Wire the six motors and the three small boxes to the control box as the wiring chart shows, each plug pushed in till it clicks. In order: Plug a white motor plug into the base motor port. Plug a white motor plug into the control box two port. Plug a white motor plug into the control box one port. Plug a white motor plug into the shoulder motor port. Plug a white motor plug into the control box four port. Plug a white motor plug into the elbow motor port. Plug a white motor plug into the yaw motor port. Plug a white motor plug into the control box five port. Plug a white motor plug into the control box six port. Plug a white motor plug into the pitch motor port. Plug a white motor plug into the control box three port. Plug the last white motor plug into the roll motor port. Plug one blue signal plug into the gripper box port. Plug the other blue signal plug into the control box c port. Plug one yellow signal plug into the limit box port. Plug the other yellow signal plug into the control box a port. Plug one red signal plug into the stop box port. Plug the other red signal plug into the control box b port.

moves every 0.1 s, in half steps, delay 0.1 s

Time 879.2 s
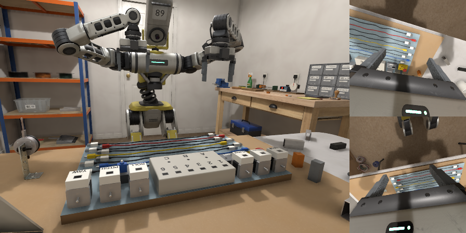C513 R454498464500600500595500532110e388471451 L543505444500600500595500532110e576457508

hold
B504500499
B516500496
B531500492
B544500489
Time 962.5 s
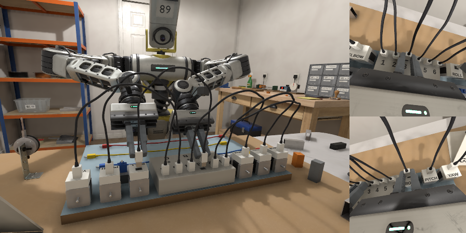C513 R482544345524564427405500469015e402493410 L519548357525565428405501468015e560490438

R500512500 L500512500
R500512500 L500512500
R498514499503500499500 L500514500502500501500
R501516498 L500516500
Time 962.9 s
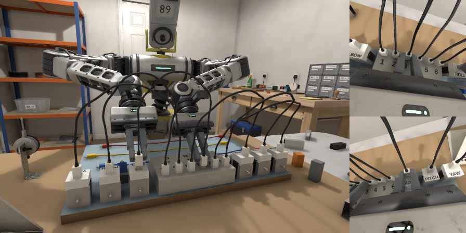C513 R482545345524564427405500469015e402494410 L519550357525564427405500468015e560492437

R501520498 L500518500
R501520498502500501500 L500518500504500502500
R501524498504500502500 L501522498
R501528498 L501526498
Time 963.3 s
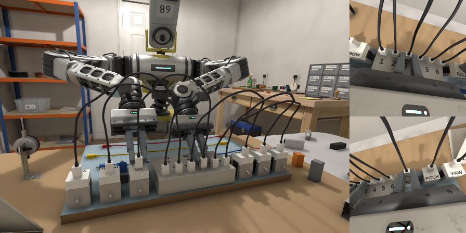C513 R482547345524564427405500469015e403495410 L519551357524564427405500468015e560493437

R501532498 L502530501
R501532498 L503530499506500501500
hold
hold
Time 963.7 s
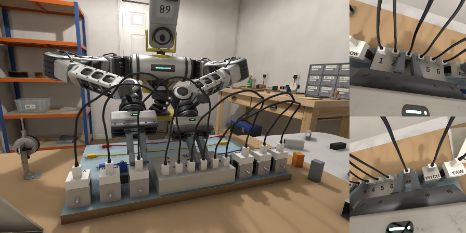C513 R482548345524563426405500469015e403496410 L519553357524564427405500468015e559494437

R501510498504500502500e500494500 L500510500503500499500
R500500500500500500510e497490501 L500498500500500500510
R500496500500500500507 L500496500500500500507
hold
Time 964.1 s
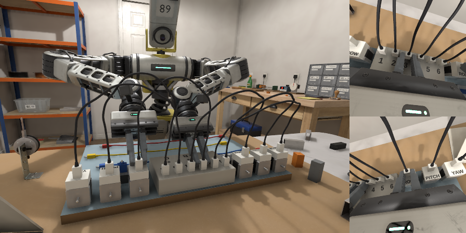C513 R482548345524563426405500469023e403495410 L518553357524564427405500468025e560493437

hold
R499498502 L501496503
R495490513 L497490514
R491482527 L493482528
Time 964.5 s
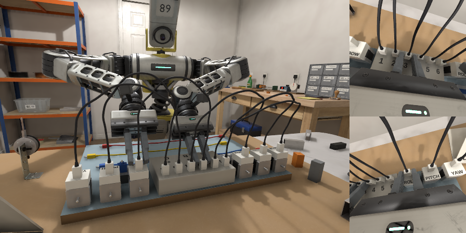C513 R481547345524564427405500469022e403495410 L519552357525564427405500468022e560492437

R485474542502496505500 L493474544505504498500
R479472550505492512500 L501470555512508495500e529464513
R478480543511486519500 L516478553519514489500e534460517
R480494530514480525500 L527488548525520486500e536464521
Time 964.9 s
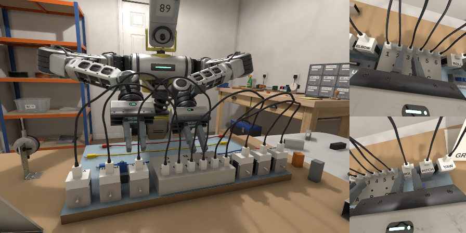C513 R478542354523566428406496466022e397491412 L518547366523566429404503471022e564487439

R480500521515478528500e493468505 L534496540528522485500e536468523
R481500519515478528500e498468504 L535498536527520487500
R480502517516478526500e501474503 L534500535529520488500
R482504513516480526500 L533500533530522486500
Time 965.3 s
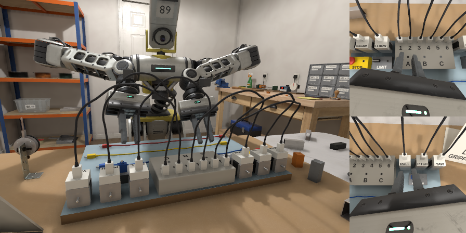C513 R473541360519578441416481449022e395484414 L525545376520578441402518491022e573479445

R482504513513480527500 L534500531528522485500
R484504514513478527500 L535500529528520485500
R485504512515478528500 L535500529528520485500
R483504511515478528500 L535500529527522487500
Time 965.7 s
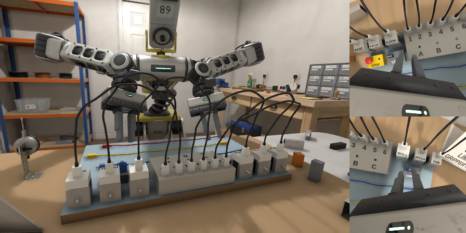C513 R469542363511587452431472434022e397480414 L532545383521587456405528512022e577476449

R481504511515478528500 L535500529527522487500
R483504511515478528500 L536500527528522485500
R483502511515480528500 L536500527528520485500
R481502511513480527500 L535500529528520485500
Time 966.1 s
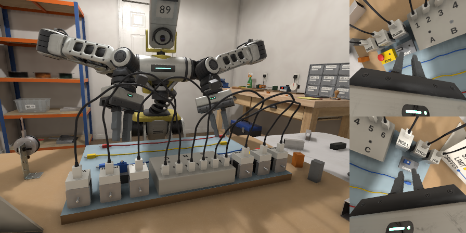C513 R466543365500592462447468421022e400478413 L539545389523592469411533531022e580475451

R481502511513478527500 L535498529527522487500
R481502511515478528500 L536498527527522487500
R481504511515480528500 L536500527528520485500
R482504509513480527500 L536500527528520485500
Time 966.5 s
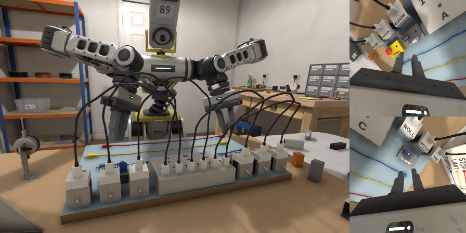C513 R461543368484595472471468410022e406476411 L548544396530594486423533554022e581473452

R482504509513478527500 L536500527528522485500
R481504511515478528500 L536500527528522485500
R481504511515480528500 L536502527528520485500
R482506509513480527500 L536504527527520487500
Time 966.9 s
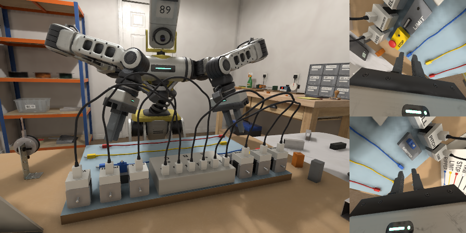C513 R457544369471593477490473404022e409476410 L555544401538593499435528571022e581473452

R483508507513478527500 L535506525527522487500
R483512507513478527500 L533508524528522485500
R485518508515478528500 L528514521528522485500
R487524504515480528500 L523522516527520487500
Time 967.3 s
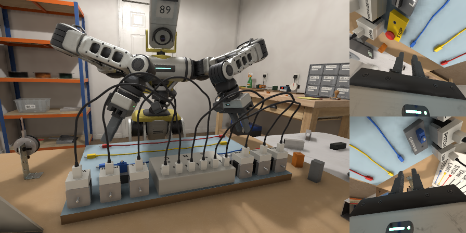C513 R454545371455587480511483402022e415476409 L562545407548587511450517585022e581473452

R492530503512480524500 L515530510524518488500
R495536502511482522500 L507534504522518489500
R496530500507486517500 L502530501516514490500
R498520499505490512500 L502522501510510494500
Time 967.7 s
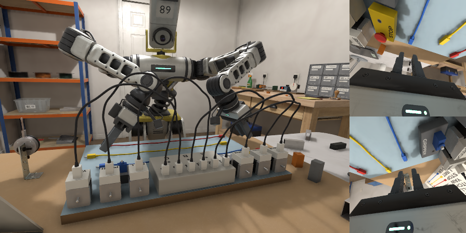C513 R451553372441578481529498404022e423480407 L566552409559578519466503594022e576478447

R500510500 L499510502506504496500
hold
L500500500500500500500
hold
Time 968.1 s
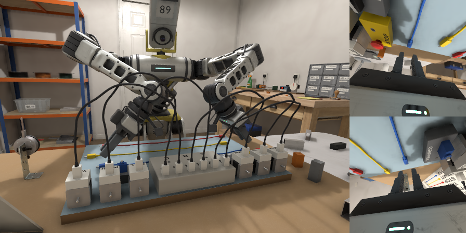C513 R451555372439577480532500405022e424481407 L566554410561576521468500595022e575479446

R500502500 L500502500
R500512500 L500512500
R500522500 L500522500499500502500
R500528500 L501528498e496508495
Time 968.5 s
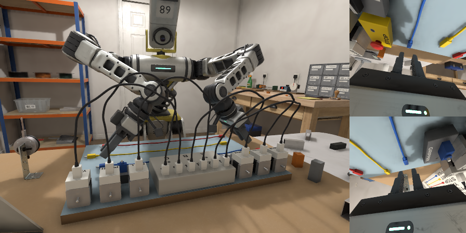C513 R451556372439577480532500405022e424482407 L566555410561576520468500595022e575480446

R500528500 L501530498
R500528500 L498528499
R502524501 L500524500
R502514501 L500512500
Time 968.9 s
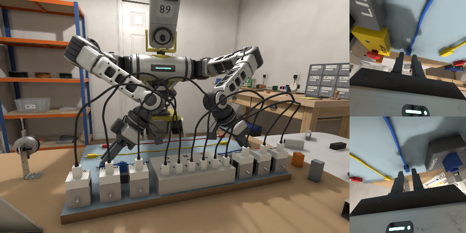C513 R451562372439577480531500405022e426485406 L566562409561577520468500595022e574483445

hold
hold
R500500500500500500478 L500500500500500500478
hold
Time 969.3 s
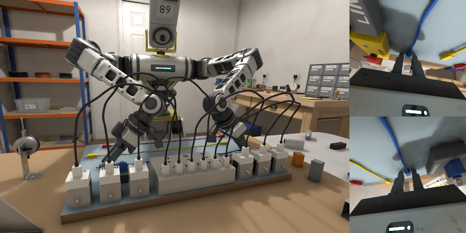C513 R451564372439577480532500405022e426486406 L566563409561577520468500595022e574484444

hold
hold
R500498500
R500488500497504496500 L497490501496498503500
R502476501496508491500 L496476500491494504500
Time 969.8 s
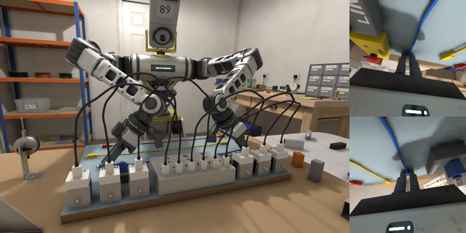C513 R451564372439577480532500405011e426486406 L566563409561577520468500595011e574484444

R504464502493510487500 L494460499485488508500
R505456503492512485500e474466507 L492450498481484511500
R504456502490516479500e466464509 L487454495478482511500
R500462500488520476500 L479464494476480512500
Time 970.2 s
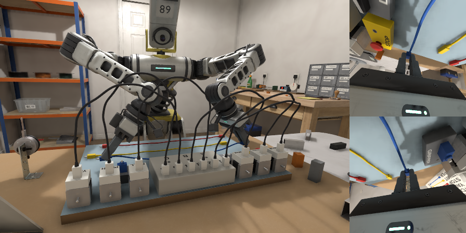C513 R452556372445581480524493403011e422481407 L564555409555582516461508592011e578478448

R496470500488522476500 L473472491475478514500
R496478500488520476500 L472478488475480514500
R494484499488520476500 L472484488475480514500
R495486497488520476500 L470486489473480513500
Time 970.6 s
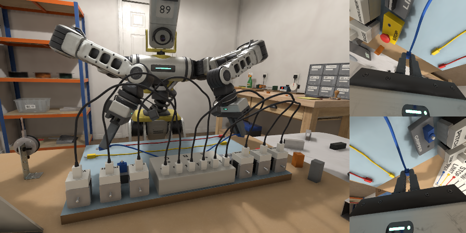C513 R451550372457588480507481402011e412477409 L559549407544589508446520582011e581475452

R493486496488518476500 L470486489473478513500
R492488498486518475500 L471488487475478514500
R493490496486520475500 L471488487475480514500
R493490496488520476500 L472490488475480514500
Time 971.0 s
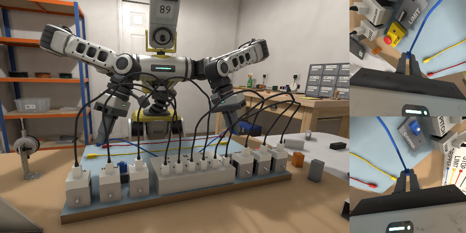C513 R450547372472593476488472405011e402476413 L553546405535594496431529566011e584473454

R493490496488520476500 L472490488473480513500
R493490496488520476500 L471490487473480513500
R493490496489520474500 L471490487475480514500
R493490496489518474500 L471490487475480514500
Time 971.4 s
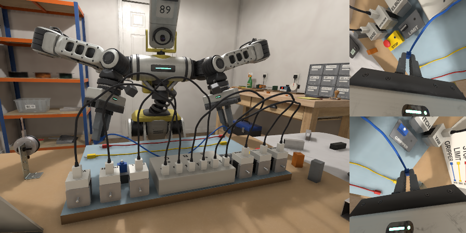C513 R449544371485594471468467411011e392477417 L546543402527594481419533548011e585473456

R493490496486518475500 L472490488475480514500e501494503
R493492496486520475500 L472490488473480513500
R491492495488520476500 L471490487473478513500
R491492495488520476500 L469490486475478514500
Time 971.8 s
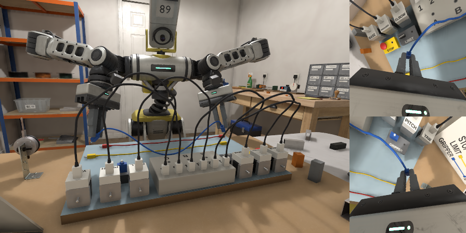C513 R447542370499593462449467421011e383479422 L540541399522592466410532528011e586472457

R493490496488520476500 L468490484475480514500
R494490495488520476500 L466490483473480513500
R494492495488518476500 L464490482473480513500
R494494495488518476500 L461490480475480514500
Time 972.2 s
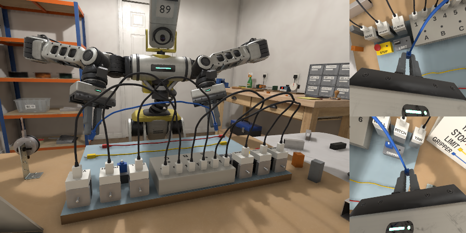C513 R445540369510588453431472433011e376482427 L533539396519586452404526507011e584473454

R496494494486520475500 L457492478475480514500e470504476
R499494493486520475500 L451494473473478513500e460506468
R500494491488520476500 L441498465473478513500e449516460
R505498491488520476500 L432502458475480514500e435520456
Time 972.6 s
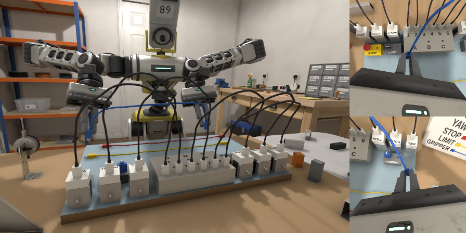C513 R445539368518580443418480446011e371486432 L524537390520577439402515487011e577475449

R514508489488520476500 L424508452478484511500e420522454
R528518485488518476500 L419514447485488508500
R547532479489516478500 L426520446488492505500
R557542473489514481500e545518451 L437522447488494505500
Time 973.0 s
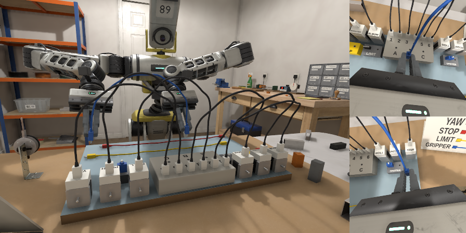C513 R448540365523571433408492461011e371489432 L507539380523568430404504473011e560480439

R550542469493510487500 L456524450491494504500
R533536467496506494500 L475524453
R518526469 L493524461497500501500
R511518474 L505520469
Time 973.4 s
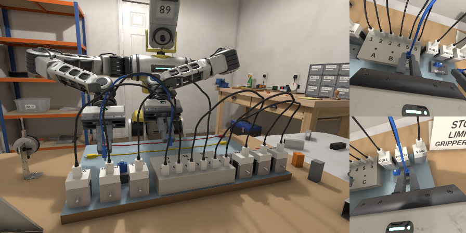C513 R458549359524565428405500468011e380493423 L497544369524564427405500469011e547487435

R506510485 L506512483
hold
hold
hold
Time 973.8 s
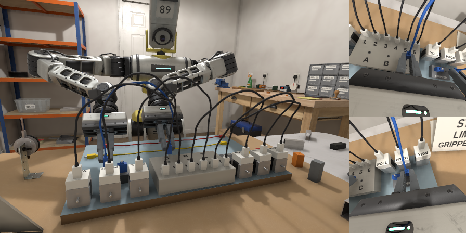C513 R460552355524565427405500469011e383494421 L497547364524564427405499469011e546489434

hold
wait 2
R500502500 L500502500
R501504498 L500508500502498501500
R501508498 L498512499
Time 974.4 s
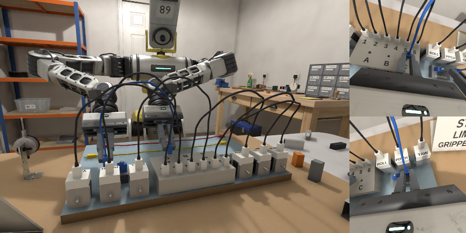C513 R460552355524565427405500469011e383494421 L498547365524564427405499469011e546489434

R501510498 L498512499
R500510500 L499510502501500498500
R500510500 L500510500
R500510500 L500512500
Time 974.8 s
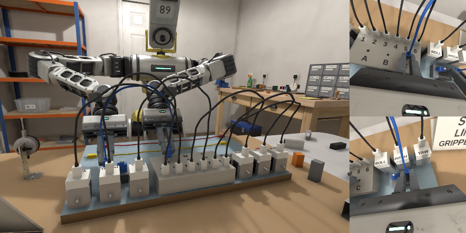C513 R460554355524565428405500469011e383495421 L497549365524565428405500468011e546491434

R500512500 L500512500
R500514500 L500512500
R501516498503500499500 L500516500502500501500
R501520498 L500520500504500502500
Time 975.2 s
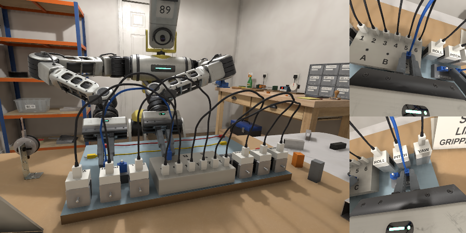C513 R460555355524564427405500469011e383496421 L497551364525564427405500468011e545492434

R501524498504500502500 L500522500
R501528498 L500524500506500501500
R501530498506500501500 L500528500
R501528498 L500528500
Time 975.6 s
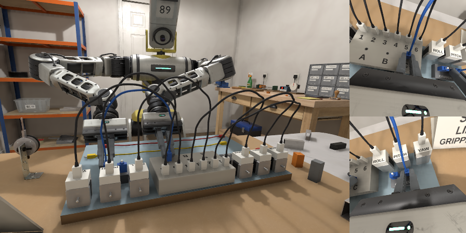C513 R460556355524564427405500469011e384497420 L497552364525564427405500468011e545493434

hold
hold
R501510498502500501500 L500510500504500502500
R498498499500500500510 L500498500502500501510
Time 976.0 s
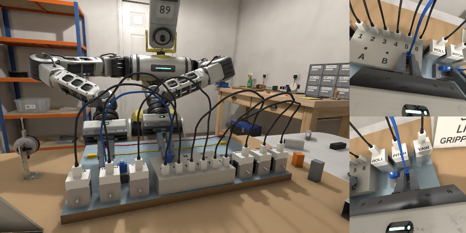C513 R460557355524564427405500469011e384498420 L497553364525564427405500468011e545493434

R500496500500500500507 L500496500502500501507
R501496498 L500494500500500500500
hold
R499498502e501488498 L499498502
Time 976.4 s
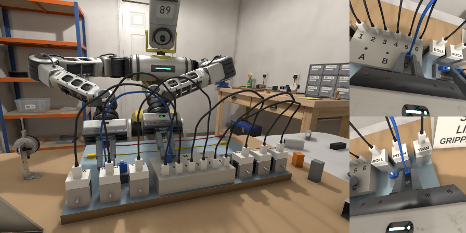C513 R460556355524564427405500469018e383498421 L497552365525564427405500468018e545493434

R495490513e493488505 L495490513e496486500
R493480528e482490513 L493480528
R484472544503496504500 L494472546505504498500
R481470551506492510500 L502470557512508495500
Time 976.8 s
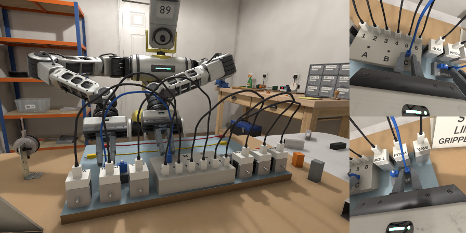C513 R459553359524564427405500468018e380495424 L496549369524564427405500468018e547488434

R482478545511486519500 L518478557519514489500
R484488535514480525500 L532490552525520486500
R486492527515478528500 L538496544527522487500
R486494522515478528500 L539498542530520486500
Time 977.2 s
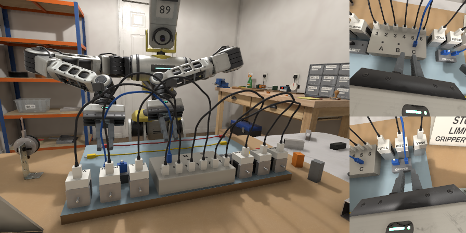C513 R454549368522573435411489457018e376489427 L501545381521573435402512481018e556482437

R485496520515480528500 L538500540530520486500
R485498520515480528504 L537500537528522485504
R486498518513478527500 L538500535527522487500
R487498516513478527500e510474494 L538500535527520487500
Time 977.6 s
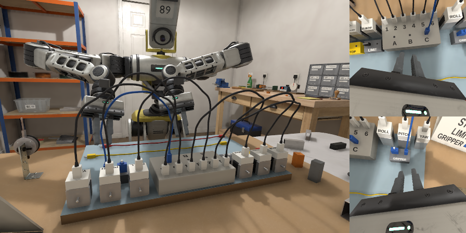C513 R452548372516582445421478443022e377486426 L508545389520582447403523498022e562479440

R487498516515478528500 L538500535528520485500
R487496516515478528500 L539500533530522486500
R487498516515480528500 L539500533530522486500
R486498515515480528500 L539498533527522487500
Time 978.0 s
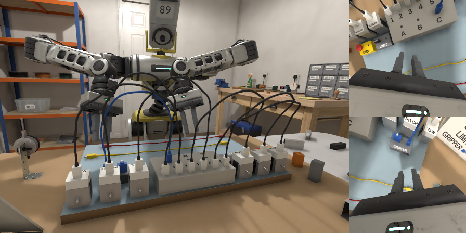C513 R449547376507590456437470428022e379481425 L516545397521590462407530520022e569476443

R486498513513478527500 L539500533527520487500
R486496513513478527500 L537500533528520485500
R486496515515480528500 L540498532528522485500e511486510
R486498513515480528500 L540498532528522485500
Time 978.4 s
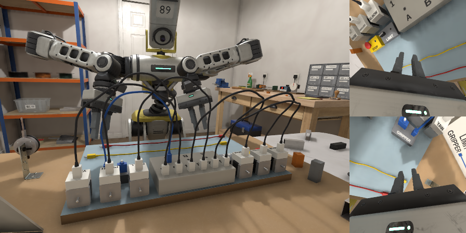C513 R446546379494594466457466416022e383478422 L525545404526594477415533541022e574475446

R486498513513478527500 L539500533528520485500
R486498513513478527500 L539500533527520487500
R486496513515480528500 L540500532527522487500
R486498513515480528500 L540500532528522485500
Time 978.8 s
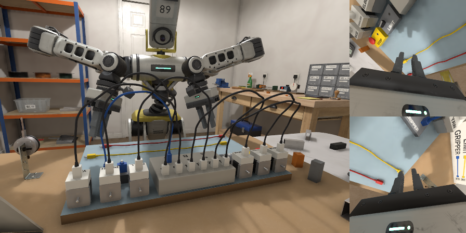C513 R443546382479594473479469407022e388475420 L533544411533594492427531561022e576473449

R485500512513478527500 L540502532528520485500
R485500512513478527500 L540502532527520487500
R486502513515480528500 L538504531527522487500
R487506511515480528500 L536508530528522485500
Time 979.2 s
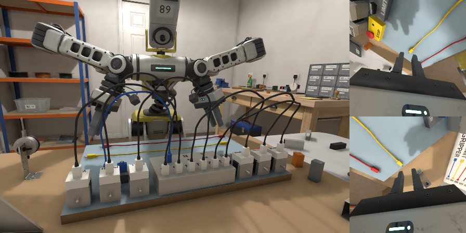C513 R439545385463590478500477403022e394473417 L542545418542591505441523578022e578473450

R488514510513478527500 L532514525528522485500
R489520508513478527500 L526522520527522487500
R492528503512480524500 L514530512524520488500
R496534500511484522500 L506534505522516487500
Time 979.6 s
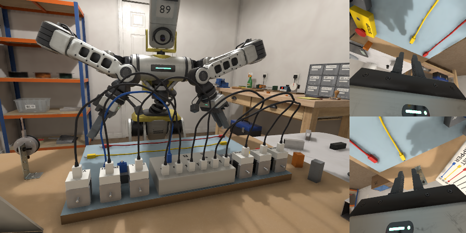C513 R437548387448583480520489403022e401474414 L549548424553583516458510590022e578475449

R497532501510486516500 L502530501516512490500
R497522501505490512500 L502522501512510495500
R500510500502496505500 L502510501
hold
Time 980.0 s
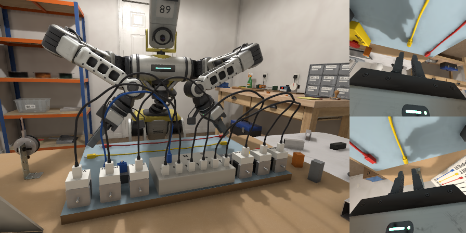C513 R436554387440577480531499405022e407477411 L550554425561577521468500595022e573479445

R500500500500500500500
L498500499500500500500
hold
R500502500 L500502500
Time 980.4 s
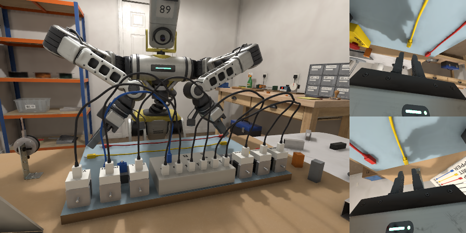C513 R436555387439577480531500405022e408477410 L550554425561577521468499595022e573480445

R500510500 L500512500
R498520499e508502497 L501522498
R498528499e513506496 L499528497
R501528498e507518495 L499532497498500499500
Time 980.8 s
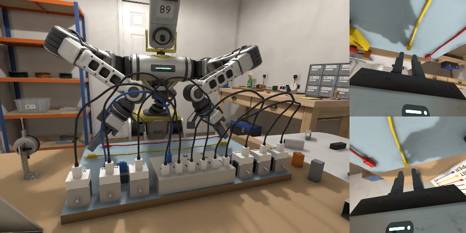C513 R436558387439577480531500405022e409478410 L550557425561576521468499595022e572481444

R500528500e505516496 L501530498
R500524500e506512496 L500524500
R500512500e501508498 L500514500
R500504500502498501500
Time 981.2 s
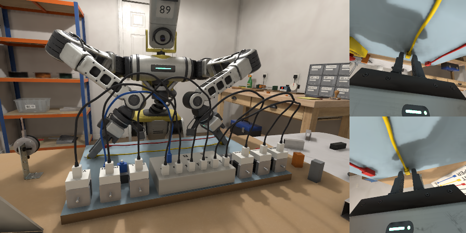C513 R436563387439577480531500405022e410481409 L550563424561576520468500595022e571485443

hold
R500500500500500500478 L499500502500500500478
hold
hold
